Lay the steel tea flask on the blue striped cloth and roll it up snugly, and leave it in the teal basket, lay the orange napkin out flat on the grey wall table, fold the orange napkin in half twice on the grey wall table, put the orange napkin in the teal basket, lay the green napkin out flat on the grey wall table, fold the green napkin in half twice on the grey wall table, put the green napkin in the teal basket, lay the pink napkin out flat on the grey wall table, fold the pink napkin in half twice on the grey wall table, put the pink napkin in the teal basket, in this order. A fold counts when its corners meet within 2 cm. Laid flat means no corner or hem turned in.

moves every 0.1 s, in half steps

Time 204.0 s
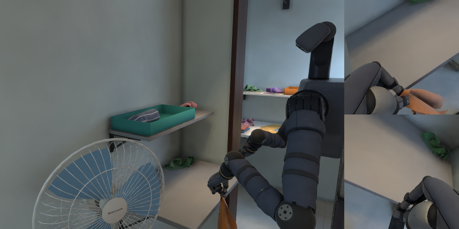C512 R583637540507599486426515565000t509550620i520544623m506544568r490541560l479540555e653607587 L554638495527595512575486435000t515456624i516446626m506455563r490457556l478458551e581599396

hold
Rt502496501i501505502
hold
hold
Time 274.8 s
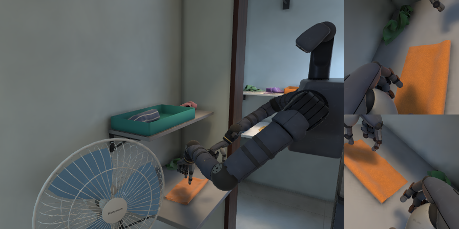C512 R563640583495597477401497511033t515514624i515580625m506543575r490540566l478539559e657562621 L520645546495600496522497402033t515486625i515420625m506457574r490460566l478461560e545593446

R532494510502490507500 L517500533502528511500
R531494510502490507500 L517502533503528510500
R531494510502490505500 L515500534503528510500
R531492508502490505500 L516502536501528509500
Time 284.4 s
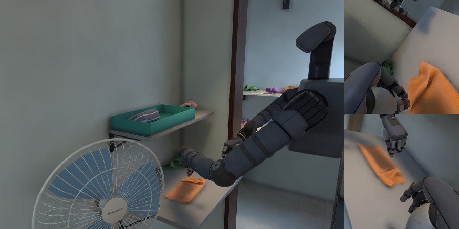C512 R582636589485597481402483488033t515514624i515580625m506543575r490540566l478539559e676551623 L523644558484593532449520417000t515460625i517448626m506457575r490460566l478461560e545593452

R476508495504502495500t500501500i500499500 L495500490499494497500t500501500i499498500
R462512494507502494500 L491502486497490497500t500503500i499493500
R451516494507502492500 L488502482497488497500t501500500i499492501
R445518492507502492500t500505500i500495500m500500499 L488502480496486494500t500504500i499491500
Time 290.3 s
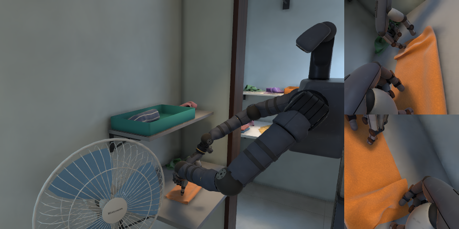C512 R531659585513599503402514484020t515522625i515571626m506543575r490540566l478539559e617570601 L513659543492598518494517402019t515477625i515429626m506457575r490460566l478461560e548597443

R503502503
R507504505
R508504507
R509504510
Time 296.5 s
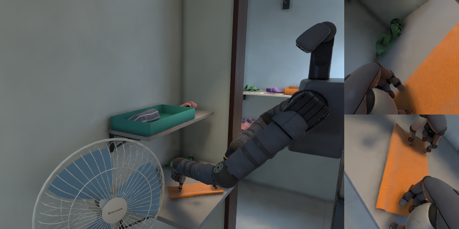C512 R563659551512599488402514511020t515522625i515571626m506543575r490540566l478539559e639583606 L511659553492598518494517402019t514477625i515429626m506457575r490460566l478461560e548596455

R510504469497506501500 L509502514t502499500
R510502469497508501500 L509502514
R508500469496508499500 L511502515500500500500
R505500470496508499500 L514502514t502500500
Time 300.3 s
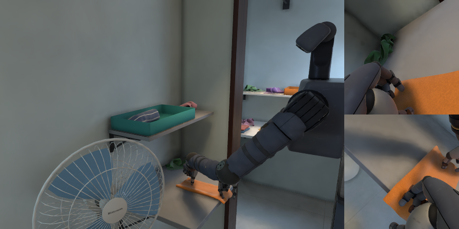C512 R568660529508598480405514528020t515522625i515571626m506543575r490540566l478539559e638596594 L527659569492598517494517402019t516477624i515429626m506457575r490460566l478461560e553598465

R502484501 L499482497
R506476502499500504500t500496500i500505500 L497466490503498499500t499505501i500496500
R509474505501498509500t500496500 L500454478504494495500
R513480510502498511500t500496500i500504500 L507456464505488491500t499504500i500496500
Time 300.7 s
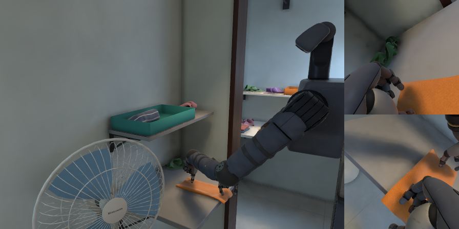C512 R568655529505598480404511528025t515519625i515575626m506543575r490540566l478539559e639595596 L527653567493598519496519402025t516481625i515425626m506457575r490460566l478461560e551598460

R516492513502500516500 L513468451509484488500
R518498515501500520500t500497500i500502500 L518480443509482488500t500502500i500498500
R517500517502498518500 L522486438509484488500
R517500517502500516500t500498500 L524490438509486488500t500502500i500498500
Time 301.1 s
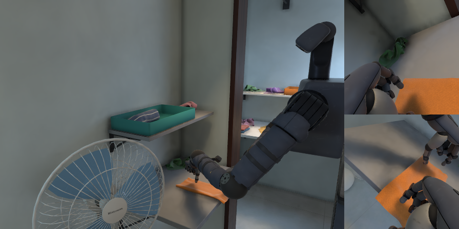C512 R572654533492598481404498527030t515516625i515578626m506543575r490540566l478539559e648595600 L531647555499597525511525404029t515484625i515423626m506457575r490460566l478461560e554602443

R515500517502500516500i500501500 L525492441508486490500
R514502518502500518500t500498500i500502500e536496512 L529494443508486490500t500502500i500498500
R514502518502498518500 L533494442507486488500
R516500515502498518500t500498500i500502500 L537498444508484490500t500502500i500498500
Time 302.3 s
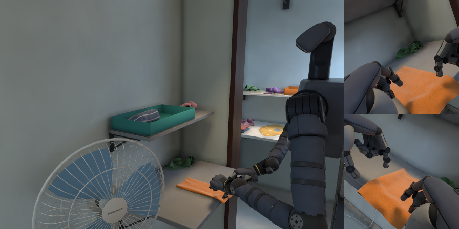C512 R579657543452587487414456527038t515511625i515583626m506543575r490540566l478539559e673597599 L558650523495585553547549426038t515489625i515417626m506457575r490460566l478461560e599610405

R507518505504504527500 L530536479522480504500
R501524503504504527500t500498500 L523540492522482509500t500502500
R497528501505506530500 L522544504522482511500t500501500
R496526500504504527500i500501500 L521542512520484510500t500501500i500499500
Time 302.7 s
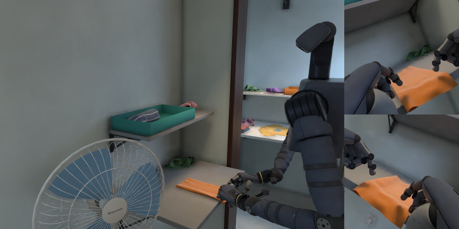C512 R579661544434575492427438528040t515509625i515585626m506543575r490540566l478539559e676602593 L563659521482574565553563443040t515491625i515415626m506457575r490460566l478461560e616611408

R494520498503502520500 L518534514515490510500
R496514499501502513500 L513522511509494505500
hold
hold
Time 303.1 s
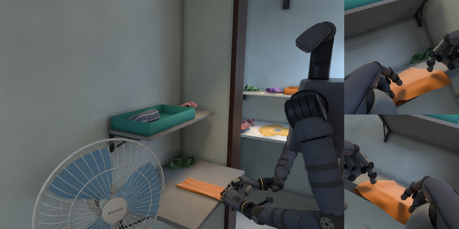C512 R578664544426567493434430528041t515508625i515585626m506543575r490540566l478539559e674605589 L566663523475568569553569451041t515492625i515415626m506457575r490460566l478461560e621613414

hold
hold
R489502502502502501500t500497500i500503500 L493500506503498503500t500502500i500498500
R478502502503502503500t500494500i500506500 L489500513t500504500i500496500
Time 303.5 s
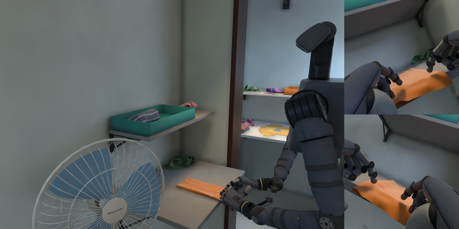C512 R576664544426567494435430528043t515507625i515587626m506543575r490540566l478539559e674606589 L565663524474566570552571453043t515493625i515414626m506457575r490460566l478461560e621613415

R476502501502502505500 L485498516503500503500
R478502502t500496500 L487498516503500503500
R481500505501502503500 L489498511504498501500
R484498507i500501500 L491498507504498501500
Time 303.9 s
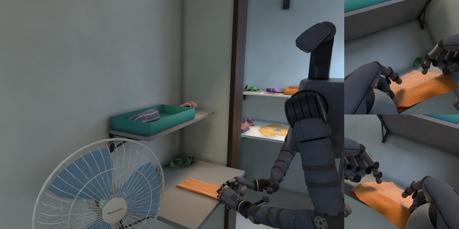C512 R572665545424565496437428528050t515502625i515591626m506543575r490540566l478539559e671607587 L562663527472564571551573455047t515495625i515411626m506457575r490460566l478461560e619615418

R486498509501500503500 L490500505
R486498509t500499500 L489500506502500501500
R486498509501500503500 L489500506
R487498510i500501500 L490498505501500503500
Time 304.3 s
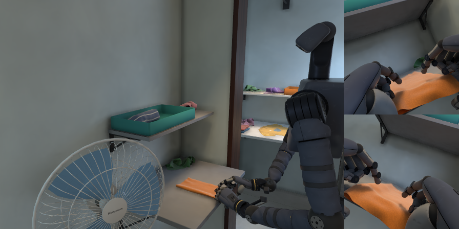C512 R568664547423563496438426527052t515501625i515592626m506543575r490540566l478539559e669607587 L559663528472563572551574456047t515495625i515411626m506457575r490460566l478461560e617616419

R487498510 L492498505
R488498508499502502500t500502500i500498500 L492500505502498501500t500498500i500502500
R497498503m500500499 L495498502t500497500m500500499l500500499
R503498497t500506500i500494500m500500497r500500498l501500498 Lt500498500i500501500
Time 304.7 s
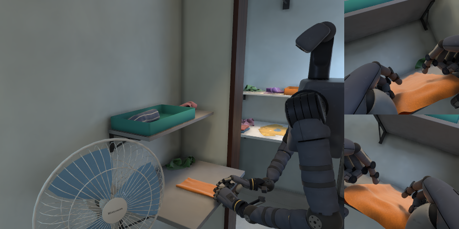C512 R567664548422563497439426528049t515503625i515590626m506543574r490540566l478539559e668607587 L558662529471562573551575457044t515494625i515412626m506457574r490460566l478461560e616616420

R508498497t500503500i500497500m500501500r500500501l501500500 L501498498t500500499
R508498495t500503500i500497500m500500501r500500501 L503496499t500496500i500504500m500500499r500500499
R508498495t500503500i500497500l500500501 Lt500498500i500501500m500500501r500500501l501500500
R508498497 L500498500t500495500i500503499m500500501r500500501
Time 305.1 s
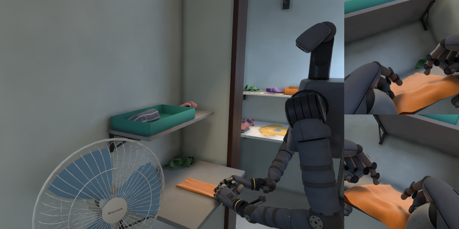C512 R569663547422563497439426528043t515507625i515586626m506543574r490540566l479539559e669607587 L558662529470562573551575457040t515491624i515414626m506457574r490460566l479461559e616616420

R508496497t500503500i500497500 L501496498t500496500i500503500
R506494496501500503500i500497500 L503494497502500501500t500496500i500504500
R506494496t500503500i500496500 L503496497t500496500i500505500r500500499
R508494497t500506500i500496500 L503496497i500505500
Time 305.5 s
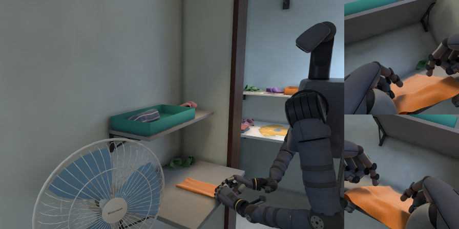C512 R570662546421562497440425528038t515510625i515582626m506543574r490540566l479539559e670607587 L559661529470561573551575458033t515486624i515420625m506457575r490460566l479460559e617616420

R508494497t500508500i500496500 L503496497501500503500t500497500i500505500
R505494498499500502500i500495500 L503496497t500497500i500505500
R503494497t500503500i500495500 L503496499502500501500t500496500
R503492497501500503500t500503500i500494500 L501494498t500496500i500504500
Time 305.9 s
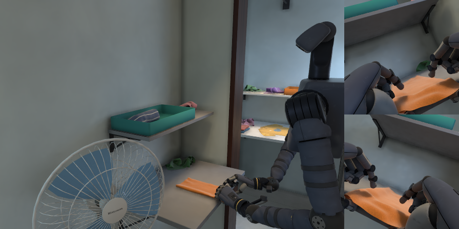C512 R571661546421561497441425528028t515517625i515576626m506543574r490540566l479539559e671607588 L559660528470560574550576458026t515482624i515425626m506457575r490460566l479461559e617616419

R503492499t500504500i500494500 L501494498502500501500t500496500
R503492499501500503500t500504500i499495500 L501494498t500499500
R502492501500502504500t500505500 L501494498504498501500t500494499i500507499m500500498r500500499l500500499
R499492502500502504500t500504499i500494499m500500499r500500499 L501494498t500499500i500501500m499500500r500500501l500500501
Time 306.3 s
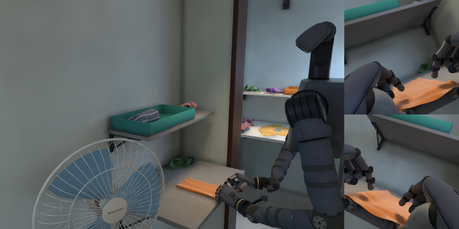C512 R572659546419559498443423528020t515522625i515571626m506543574r490540566l479539559e672607588 L559658528468559575549577460019t515478624i515430625m506457573r490460565l479461559e618615418

R497492501500500504500t500503500i500498500m500501500r499500500 L500494500503500503500t500495499i500505499m500500499r500500499l500501500
R497492501500500504500t500502500i500499500r499500500 L500494500503500503500t500499500i500499500m500500501r500500501l500500501
Rr500500501 L500496500t500497500i500504500r500500499
Rr501500500 Lt501494499i501507499m500500498r500499498l500500498
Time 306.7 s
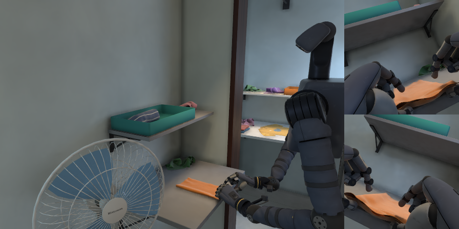C512 R571658546418557499445421528017t515524625i515569626m506544574r490540566l479539559e671607588 L559657528467557575548579461016t515475624i516432625m506457574r490460566l479461560e618615418

Lt500501500i500499500m500499500r500499500l500501500
Lr500500501l500500501
Li499495501m500500502l500500501
hold
Lt500500501
Rt500504500i500495500 Lt500497501i500504500
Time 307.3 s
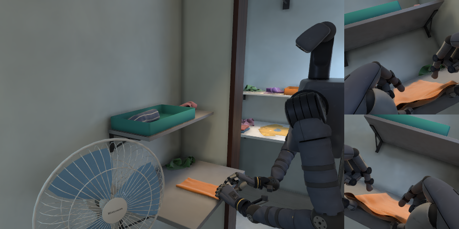C512 R571658546418557499445421528017t515524625i515569626m506544574r490540566l479539559e671607588 L559657528467557575548579461018t515477624i515430626m506457575r490460566l478461560e618615418

R503502499499500497500t500505499i500495499 Lt500496501i500505500
R505504498t500504500i500496500 L503502499499500497500t500497499i500503499
R505504498499500497500t500505500i500495500 L503506497497500497500t500493498i500507498m500500498r500500499l501500499
R503504499500498496500i500495500 L503508497495500496500t500495500i500505500m500500499r499500500l501500500
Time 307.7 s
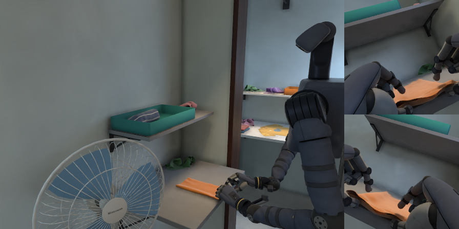C512 R572658546419559498443423528010t515529624i515564626m506544574r490540566l479539559e672607588 L560658527468558575549578461011t515472624i515435625m506457574r490460566l479461559e619615418

R503502499500498496500t500504500i501494500 L503508497495502496500t499492501i500506501r500500501
R503502499498500495500t500505500i501494500 L503504497496502499500t500499500i500500501r500500501
R503504499498500495500t500505500i501494500 L503502499496502499500t500493498i501507498m500500498r500500498l500500498
R503502499500498496500t500505500i501494500e495496507 L503502499t500495500i501505500m500500501r500500499l500499500
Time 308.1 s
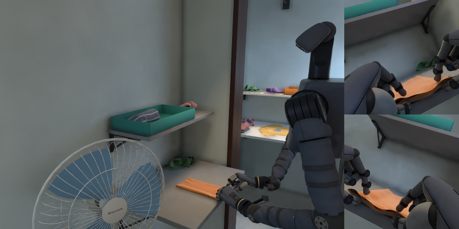C512 R573659545421562497440425529000t515535625i516557626m506544574r490540566l479539559e673606588 L561659527470561573550575457002t515466624i516441625m506457573r490460566l479461559e619615417

R502502501t500505500i501494500 L503502499498500499500t500498501i500503501r500500501l500500501
Rt500505500i501494499 Lt500499501i500502501r500500501l500500501
Rt500505500i501493498 Lt500496500i500505500
Rt499507499 Lt500495500i501506499
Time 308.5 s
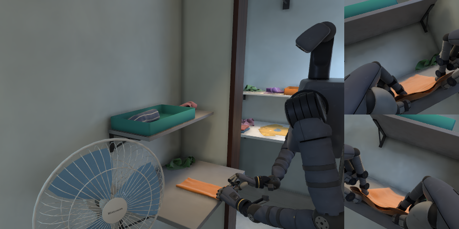C512 R573659545422562496439426528000t515538625i517553626m506544574r490540566l479539559e672606589 L561660527471562573551575457000t515462624i516445626m506457574r490460566l479461560e619615417

Rt500506498i500495498 Lt500495500i501506499
Rt500510497i501491497m500500498r500500498l500500499 Lt500493499i501507498
Rt501514495i502486495m500500497r500500497l500500497 Lt500492499
Rt501515495i502485495m500500497l501500497 Lt501494498i501506498
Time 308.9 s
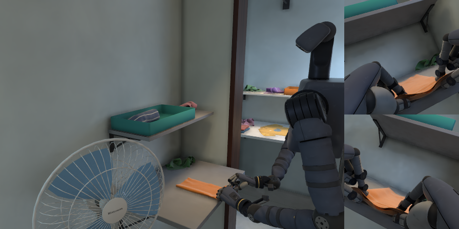C512 R573659545422562496439426528000t515539625i516552626m506544572r491540564l479539558e672606589 L561659527471562573551575457000t515461626i516446626m506457574r490460566l479461560e619615417

Rm500500497r500500497 Lt501490497i502511497m500500498r500500498l500500499
Rm500500497r500500497l501501498 Lt502486495i503516495m500500497r500500497l501500497
Rm500500497l500500498 Lt502485494i503516494m500500497r500500497
Ri502486495m500500497r499500497l500500498 Lm500500497r500500497l501499497
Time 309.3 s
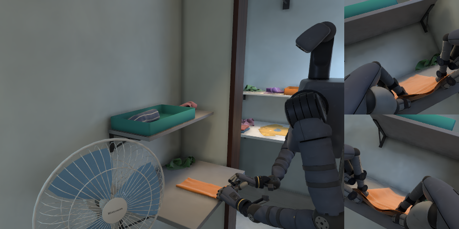C512 R573659545422562496439426528000t515538625i517551625m506544569r491540561l479540555e672606589 L561659527471562573551575457000t516462626i518448626m506457572r490460563l479461557e619615417

Rt501517495m500500497l500500498 Lm500500497r500500497
Rm500500497r500501497l500501498 Lt500482494i501514494m500500497r500500497l500500498
Rm500500497l500501498 Lm500500497r500500497l500500498
Rm501500497r500501498l500501498 Lt500483495m500500497l500500498
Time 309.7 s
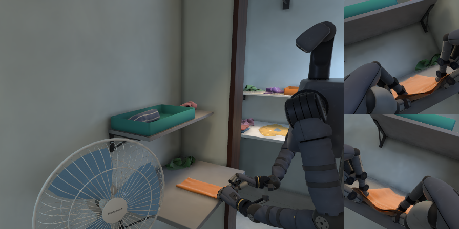C512 R573659545422562496439426528000t515539626i516552626m506544565r490541558l479540553e672606589 L561659527471562573551575457000t516461625i518447626m506457568r490460560l479460554e619615417

Rm500501498r500501499 Li501516494m500500497r500499497l500499498
R497492501499500497500i503485494m500501499r499501499l500501499 L497492503497500497500m500500497l500499498
R494484504498500493500 L492482505494502493500l500499498
R488472508496498488500r500501499 L488472508490502492500m500499498r500499499
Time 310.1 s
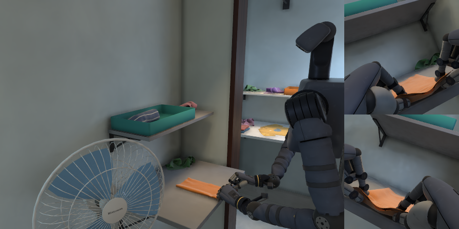C512 R572658546424564496437427529000t515540626i518553626m506545563r490542557l478542551e672605590 L560658527473564572552572455000t515460625i516446626m506457564r490459557l478459552e619615417

R483464511494498483500r500502499 L483466511485502488500l500499499
R480462514495498481500 L478462513484504487500m500499499r499499499
R477464515495496481500 L475462516485504488500r499499499
R472466517496496483500 L472466517485504488500r499498499
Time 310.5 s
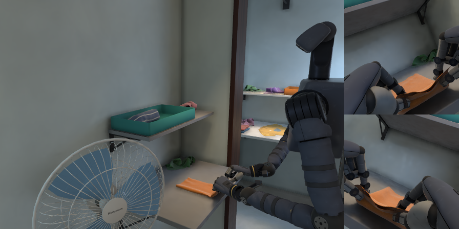C512 R568650548433574491427438530000t516540625i518553626m506545563r490543556l478542551e672600596 L556650530481574564557562446000t515460626i516446626m506455563r490458556l478458551e617615418

R471468519496496483500 L472470517487502489500
R471472519496496483500 L471472519487502489500r500499500
R469474520496496483500e466470532 L469474520485504488500
R466478521495498481500e460468532 L466476521485504488500
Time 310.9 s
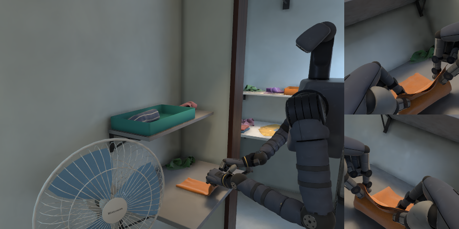C512 R562644552443581487419449530000t516540625i518553626m506545563r490543556l478542551e667594603 L550644534489582556561550439000t515460625i516446626m506455563r490457556l478458551e611618424

R463480522493498480500e459466529 L463480522486504486500
R463484522493496480500e458464526 L463484524486502486500
R465486525493496480500e456462526 L463486524486502486500
R465490525492498482500e455462521 L465490525486502486500e425498529
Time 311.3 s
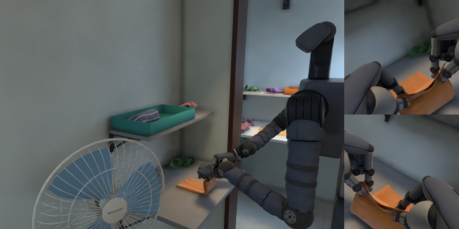C512 R554641557457588481412463530000t516541625i518553626m506545563r490543556l478542551e657587608 L542641539500588547564537433000t515460625i516446626m506455563r490457556l478458551e599619432

R463494524492498482500 L463494524486504486500
R461500523492498482500 L460500521486502486500
R463506524491498484500 L462506522488502487500
R465512523493498484500 L465510523490502487500
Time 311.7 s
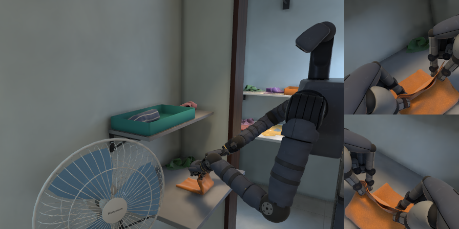C512 R546641562469592475408477530000t516541625i518553626m506545563r490543556l478542551e648579611 L534641543510592538566522428000t515460625i516446626m506455563r490457556l478458551e584618439

R465514523493498484500 L465514523490502487500
R465516523493498484500 L465516523490502487500
R465518523492498486500 L466518521492502488500e452482531
R468520522492498486500 L469522520492502488500e446476522
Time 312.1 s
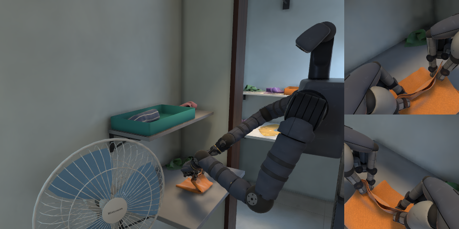C512 R539645567480593469405489530000t516541625i518553626m506545563r490543556l478542551e637574611 L527645548520593531566510426000t515460625i516446626m506455563r490457556l478458551e574614447

R470524521494498487500 L467524517491502490500e453476527
R471526519494498489500 L469526518491502490500e464480533
R472528517494500489500 L473528520492502488500e464478533
R474528518494498487500 L473528520491502490500e458470531
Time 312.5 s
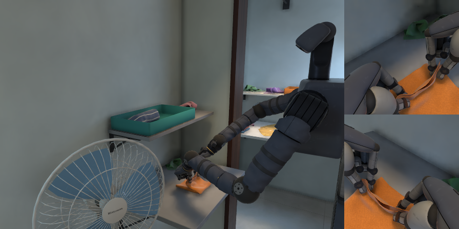C512 R533651571489593464404500529000t515541625i518553626m506545563r490543556l478542551e626568609 L521651552529593524565499424000t514460625i516446626m506455563r490457556l478458551e565609454

R474528518495496485500 L469528518490502492500e462468537
R476522517496498488500 L475524514492502493500
R482514512498500493500 L484518509493502495500
R492508505500500496500 L493508506496500499500
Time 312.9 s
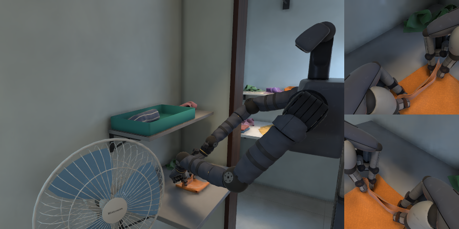C512 R528656574497592462404509527000t515541625i518554626m506545563r490543556l478542551e614561603 L515656555535592518564491423000t514460625i516446626m506455563r490457556l478458551e558604462

hold
L501500498500500500500
hold
R500500500
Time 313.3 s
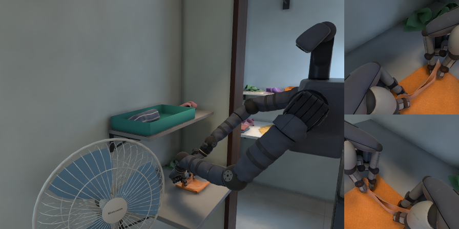C512 R528656574498592461404509527000t515541625i518554626m506545563r490543556l478542551e613561602 L515657556535592517564490424000t514460625i516446626m506455563r490457556l478458551e558603463

L500500500
hold
R497500503499500497500 L497500501498500499500
R494502504500498496500e492502493 L495502502497502497500
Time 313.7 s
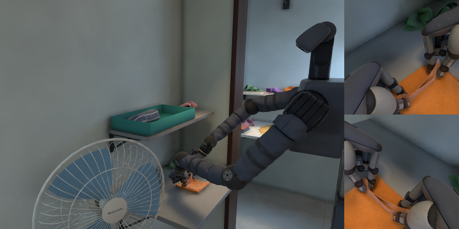C512 R527656575499592461404511527000t515541625i518554626m506545563r490543556l478542551e613562602 L515657556536592517564489424000t514460625i516446626m506455563r490457556l478458551e558603463

R492504503500498496500e493506491 L492502503495502496500
R492502503498498495500e497514492 L492502505495502496500
R494502504498498493500 L493502506497502497500
R494502504498498493500 L493502506496502499500
